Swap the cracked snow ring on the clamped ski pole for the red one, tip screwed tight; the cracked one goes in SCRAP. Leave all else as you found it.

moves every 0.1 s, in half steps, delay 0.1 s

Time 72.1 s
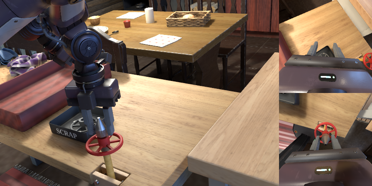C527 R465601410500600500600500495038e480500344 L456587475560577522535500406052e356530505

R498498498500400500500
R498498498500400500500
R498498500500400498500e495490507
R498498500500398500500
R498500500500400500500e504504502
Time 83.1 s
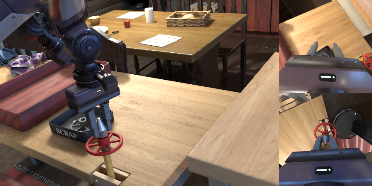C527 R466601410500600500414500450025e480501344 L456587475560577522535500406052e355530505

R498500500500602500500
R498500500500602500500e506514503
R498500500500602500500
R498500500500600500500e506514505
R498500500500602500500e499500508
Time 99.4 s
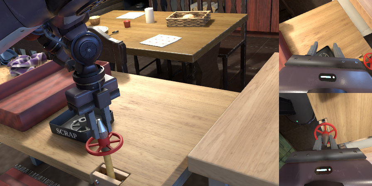C527 R466602410500600500586500550025e482504343 L456587475560577522535500406052e355530505

R498498498500600500500
R498498498500600500500
R498498500500600500500e502500502
R498498500500594500500e497492506
R498498500500584500500
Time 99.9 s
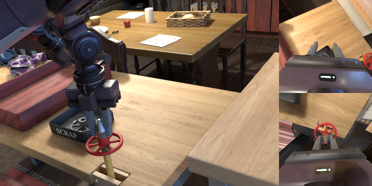C527 R466602410500600500592500461027e482504343 L456587475560577522535500406052e355530505

R498498498500572500500
R498498498500558500500
R498498500500534500500
R498498500500514500500
hold
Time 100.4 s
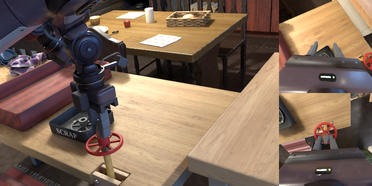C527 R466602410500600500568500427025e482504343 L456588475560577522535500406052e355530505

hold
R498498500500502500535
hold
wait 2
R498500498
hold
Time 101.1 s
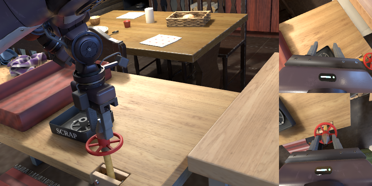C527 R466602410500600500568500426059e482504343 L456588475560577522535500406052e355530505

R498494498
R498466500
R496436498
R495420489500494500500
R494414479500486500500e470460464
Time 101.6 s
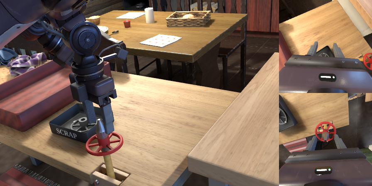C527 R466593409500600500568500427060e479500339 L456588475560577522535500406052e355530505

R494420463500476500500e461456451
R493434453500470500500e454456444
R493452457500474500500e459466455
R493466471498482500500e475484471
R496482485e489494491
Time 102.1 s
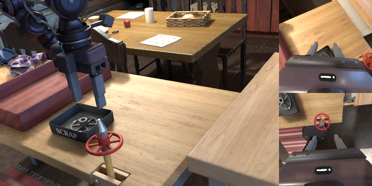C527 R464575399500600501582501443060e469491325 L455587475560577522535500406052e355530505

hold
R498500500500500500500
R498500500
hold
hold
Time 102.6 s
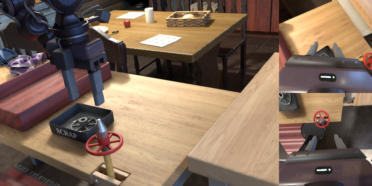C527 R464574399500600500584500445060e468491324 L456588475560577522535500406052e355530505

hold
hold
hold
hold
hold
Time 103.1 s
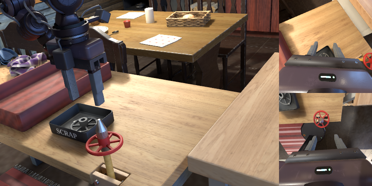C527 R464574399500600500584500445060e468491324 L456588475560577522535500406052e355530505

hold
hold
hold
hold
hold
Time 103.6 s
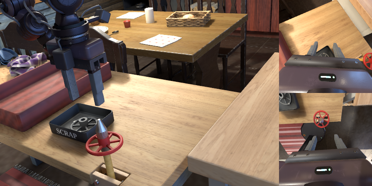C527 R464574398500600500584500445060e468491324 L456587475560577522535500406052e355530505

done
